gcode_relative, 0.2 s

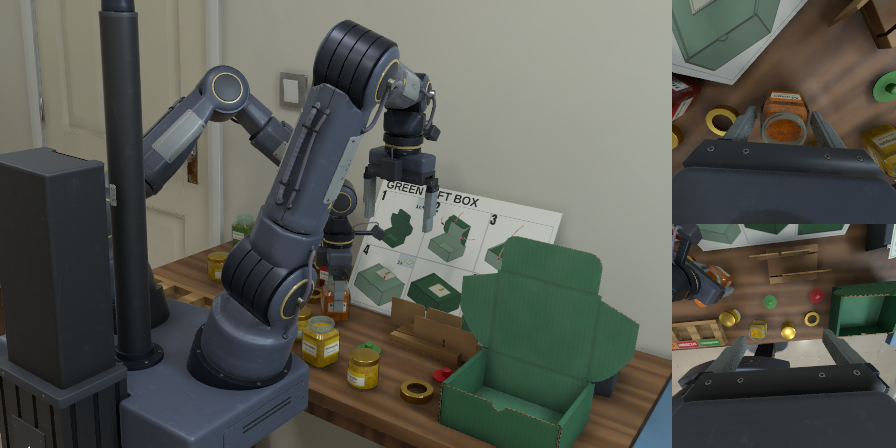R 383 -229 292, 0 0 -100, 0 -100 0, 110. L 477 -35 48, 0 0 -100, -73 -68 0, 78. Base. Camera -708 -857 686, 78 54 -31, 58 -81 4

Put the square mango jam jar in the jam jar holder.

T2 G91 G1 X0.0 Y0.0 Z0.0 A0.0 B0.0 C0.0 S46.0
